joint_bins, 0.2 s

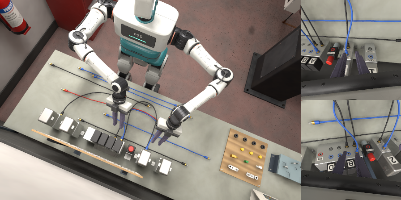R joints 104 2 -99 75 -103 65 -91, 608 90 164, 54 19 -82, 11 95 29, 30. L joints 110 59 -108 92 -89 59 -138, 612 320 158, 50 -15 -85, -8 97 -22, 30. Torso joints 379. Base. Camera 780 214 1241, -33 -1 -94, -37 92 12

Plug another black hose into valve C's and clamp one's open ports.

134 130 121 134 124 145 151 60 130 130 124 128 113 135 151 60 128 128 128 128
